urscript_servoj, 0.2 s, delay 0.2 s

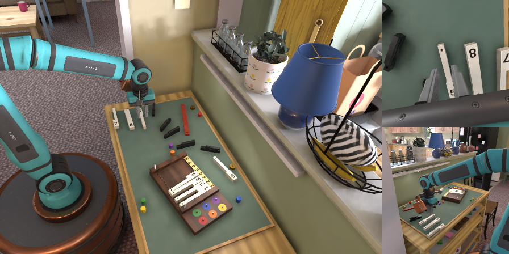R joints -48 -13 127 0 66 -79, 351 318 63, 0 0 -100, -80 -60 0, 23. Camera 805 -502 863, -19 70 -68, 95 31 5
servoj([-0.8330, -0.2237, 2.2232, -0.0020, 1.1438, -1.3758])
rq_move(202)

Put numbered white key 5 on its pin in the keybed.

servoj([-0.8327, -0.2130, 2.2427, 0.0028, 1.1128, -1.3777])
